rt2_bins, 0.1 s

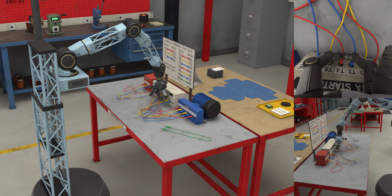R 841 29 49, 11 -1 -99, -4 100 -2, 0, tips 0 -14 159, 30 123 158, 0 8 161, -30 127 155. Camera -655 -2411 1222, 45 81 -38, 87 -49 0

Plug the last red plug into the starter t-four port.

0 130 128 129 128 128 128 255 128 128 128 128 128 128 128 128 128 128 128 128
